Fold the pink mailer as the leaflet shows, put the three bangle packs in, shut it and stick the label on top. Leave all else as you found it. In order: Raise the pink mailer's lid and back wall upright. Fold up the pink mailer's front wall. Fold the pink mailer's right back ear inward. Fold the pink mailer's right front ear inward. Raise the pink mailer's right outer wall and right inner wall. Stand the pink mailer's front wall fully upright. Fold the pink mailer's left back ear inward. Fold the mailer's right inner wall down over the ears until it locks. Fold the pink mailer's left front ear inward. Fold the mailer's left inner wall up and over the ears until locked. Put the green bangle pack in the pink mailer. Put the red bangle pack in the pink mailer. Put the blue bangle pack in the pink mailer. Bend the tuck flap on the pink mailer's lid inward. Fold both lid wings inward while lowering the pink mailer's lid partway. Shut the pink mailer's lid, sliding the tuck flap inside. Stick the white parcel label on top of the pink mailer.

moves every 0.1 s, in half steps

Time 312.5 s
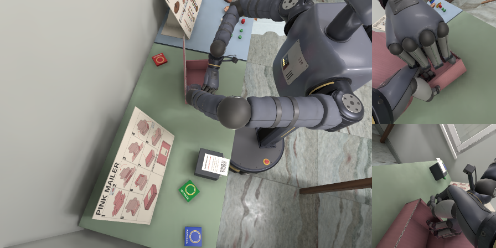C568 R528723383470594485508487401000t534565602i520542563m505541564r490537558l478537555e568681487 L514734382500600501493501400012t517465622i521437624m504438623r487440621l472437609e533628310

R497518501 Lt500487496i500508499m500502500
R497530501 Lt499489497i500507499
R495534504 Lt499490497m500501500
R496534507 Lt499491498i500506499
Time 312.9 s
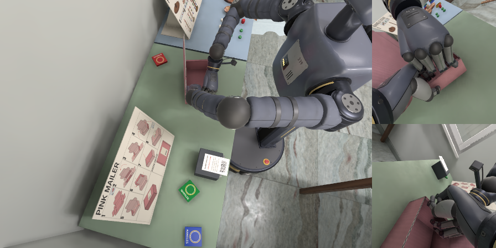C568 R528728383470594485508487401000t534565601i520542563m505541564r490537558l478537555e569683486 L514734382500600501493501400014t517466622i521436624m504437623r487440621l472437609e533628310

R498532508 Lt499492498
R499534506
R500532504 L500520493m501501501
Rt501496506 Li499505499
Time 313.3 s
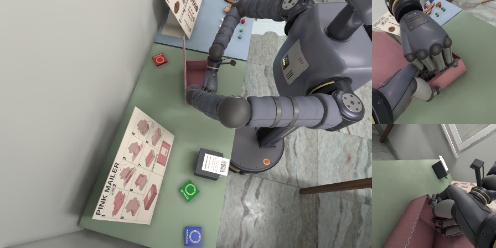C568 R528729384470594483508485401000t533569597i520543563m505541564r490537558l478537555e570682487 L514735382500600501492501400015t517466623i521436625m504437624r487440621l472437609e533628310

Rt502495506 Lt499492498m500501500
R499524502t502494507 Lr500501500
R499506497t502494508
R499486495t502493508 Lt500492498
R499470495t502494507l500501500
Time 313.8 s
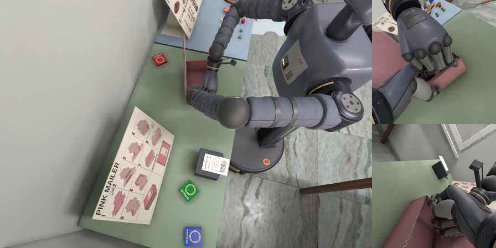C568 R528728383471595485508487401000t535565603i520543563m505541564r490537558l478537555e569682487 L514735382500600501492501400015t517467623i520436625m504437624r487440621l472437609e533629310

R496462495t501497503
R498476496t499502498
Rt499503497
Rt499503497
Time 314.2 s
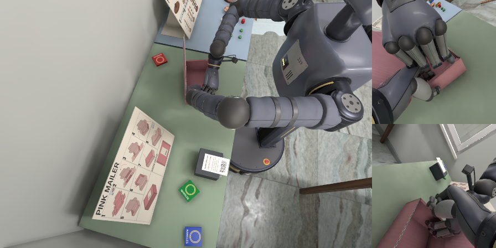C568 R528723383470594485508487401000t535563604i520542563m505541564r490538558l478538555e568681486 L514735382500600501492501400015t517467623i520436625m504437624r487440621l472437609e533629310

hold
hold
Rl500499500
R500502500
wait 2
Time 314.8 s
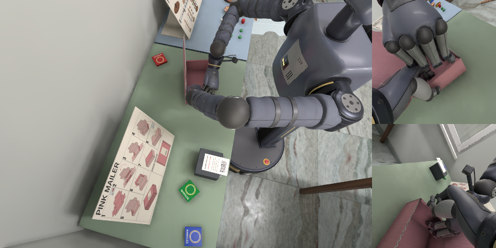C568 R528723383470594485508487401000t535565603i520542563m505541564r490538558l478537555e568681487 L514735382500600501492501400015t517467623i520436625m504437624r487440621l472437609e533629310

R498512499
R498522499 Lt501483494i500511497m500504499
R499526502 Lt503471486i500518494m501508497r501503499
R498526503 Lt503469484i500519493r501504499
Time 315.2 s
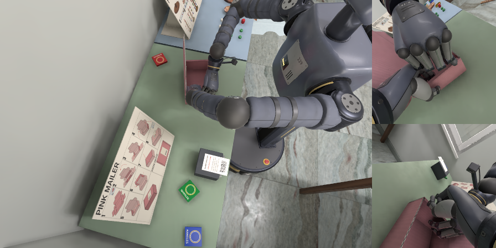C568 R528727383470594485508487401000t535565603i520542563m505541564r490538558l478537555e569682486 L514735382500600501492501400014t517465622i521436625m504437624r488440621l472437609e533629310

R497526505 Lt503468485i499521493m500510497l501502500
R499526506
R499530506 Lt502468484
R499536506 Ll500501500
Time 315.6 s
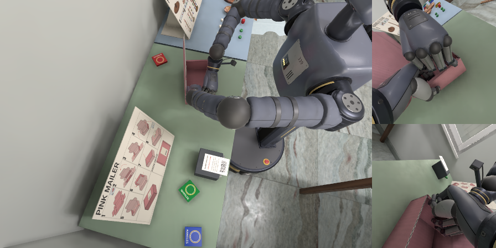C568 R528729384470594484508486401000t533568598i520543563m505541564r490538558l478537555e570683487 L515735382500600501492501400013t517465623i520436625m503438624r488440621l473438609e533629310

L499516495498500499500
Rt501495506
Rt502494507
R499530502t502494508i500499500l501501500
R498512499t502493509
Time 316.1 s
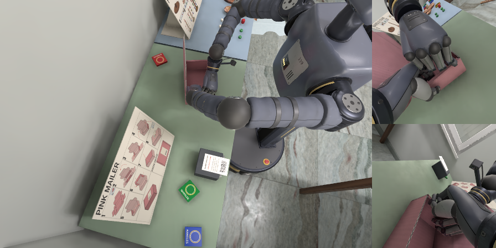C568 R528729384471594483508485401000t533569597i520543563m505541564r490538558l478537555e570682487 L515735382500600501492501400013t517465623i520436625m503438624r488440621l473439609e533629310

R499492495t502492510
R499474495
R498462496t502494506
R498472496t500501499
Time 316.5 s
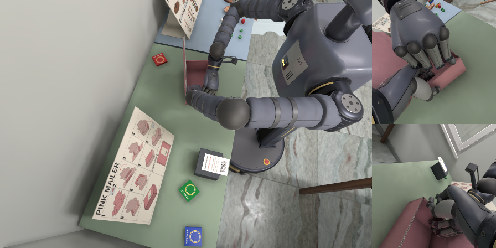C568 R528725383471594485508487401000t535562606i520542563m505541564r490538558l478538555e568682487 L515735382500600501492501400013t517465623i520436625m503438624r488440621l473439609e533629310

R498490499t499504496i500500501
Rt499504495
hold
Lt502475489i500515495m501507497r500503499
L498512499t501491497i500505499m500502499r500501500
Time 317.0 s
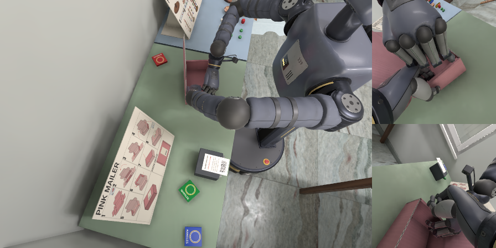C568 R528723383470594485508487401000t535565602i520542563m505541564r490538558l478538555e568681487 L515735382500600501492501400013t517465623i520437625m503438624r488440621l473439609e533629310

L499508502498496499500t500501500i500499500m500499500r500499500l500499500e498510499
L499504502t500502500i500498500m500498500r500497500l500497500e498508499
R498502499 L498502503t500502500i500496500m500496500r500496500l500496500e500502500
L499502506499498502500t500503500i500496500m500495500r500495500l500495500e500502504
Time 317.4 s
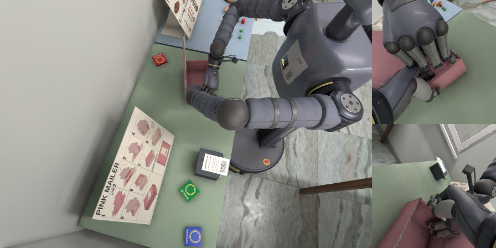C568 R528723383470594485508487401000t535565602i520542563m505541564r490538558l478538555e568681487 L514735382500600501493501400020t517469623i520434625m503435624r487438621l473436609e533629309

L500504507t499508500i500493500m500492501r500491500l500491500
L501510505t498508500i501493500m500493501l500491500
L501514503t497507501m501496501l500494500
L500514500t498502501i502497500
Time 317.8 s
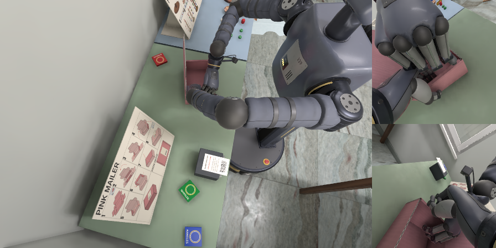C568 R528723383470594485508487401000t535565602i520542563m505541564r490538558l478538555e568681487 L514736383500600500494500400037t516478624i520425625m503427625r487429621l472427610e533630310

L500512500t499496501i501498501m501499501r500504500l500504500
L499508497503500499500t500494500i500499500
L499502495t500494500r500505500l500504500
L500498493504500500500t500499500i500501500m500501500r501500500l500499500
